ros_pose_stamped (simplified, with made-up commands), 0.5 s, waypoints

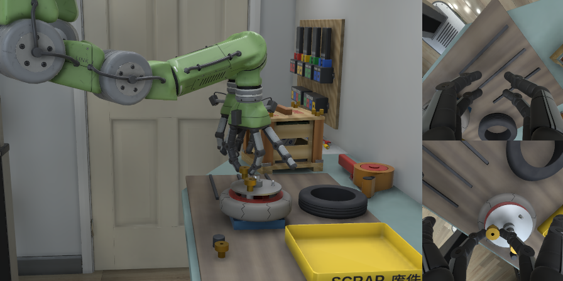R 489 40 128, 5 4 -100, 64 -77 0, 126, tips 19 -99 131, 18 104 128, -18 18 148, -18 -19 148. L 488 226 119, 0 0 -100, 71 70 0, 39, tips 18 28 147, 18 -27 146, -18 -27 147, -18 27 146. Base. Camera 275 -1089 442, 11 97 -22, 99 -11 1
right_pose: {position: {x: 0.4893, y: 0.0398, z: 0.1283}, orientation: {x: -0.939, y: -0.341, z: -0.031, w: 0.011}}
right_gripper: {position: 0.1261}
right_thumb: {thumb_x: 0.0188, thumb_y: -0.0988, thumb_z: 0.1308}
right_index: {index_x: 0.0184, index_y: 0.1039, index_z: 0.1280}
right_middle: {middle_x: -0.0184, middle_y: 0.0182, middle_z: 0.1485}
right_ring: {ring_x: -0.0184, ring_y: -0.0186, ring_z: 0.1482}
left_pose: {position: {x: 0.4885, y: 0.2261, z: 0.1194}, orientation: {x: -0.387, y: -0.922, z: 0.000, w: 0.003}}
left_gripper: {position: 0.0389}
left_thumb: {thumb_x: 0.0183, thumb_y: 0.0277, thumb_z: 0.1469}
left_index: {index_x: 0.0184, index_y: -0.0272, index_z: 0.1465}
left_middle: {middle_x: -0.0184, middle_y: -0.0268, middle_z: 0.1465}
left_ring: {ring_x: -0.0184, ring_y: 0.0273, ring_z: 0.1464}
base: {forward: 0.0000, left: 0.0000, turn_left: 0.000}

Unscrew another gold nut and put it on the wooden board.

right_pose: {position: {x: 0.4885, y: 0.0408, z: 0.1304}, orientation: {x: -0.915, y: -0.402, z: -0.032, w: 0.017}}
right_thumb: {thumb_x: 0.0188, thumb_y: -0.0990, thumb_z: 0.1306}
right_index: {index_x: 0.0184, index_y: 0.1050, index_z: 0.1269}
right_middle: {middle_x: -0.0184, middle_y: 0.0098, middle_z: 0.1460}
right_ring: {ring_x: -0.0184, ring_y: -0.0097, ring_z: 0.1460}
left_pose: {position: {x: 0.4887, y: 0.2261, z: 0.1192}, orientation: {x: -0.388, y: -0.922, z: 0.000, w: 0.003}}
left_gripper: {position: 0.0391}
left_thumb: {thumb_x: 0.0183, thumb_y: 0.0278, thumb_z: 0.1471}
left_index: {index_x: 0.0184, index_y: -0.0277, index_z: 0.1462}
left_middle: {middle_x: -0.0184, middle_y: -0.0279, middle_z: 0.1461}
left_ring: {ring_x: -0.0184, ring_y: 0.0277, ring_z: 0.1465}
base: {forward: 0.0001, left: 0.0001, turn_left: 0.000}
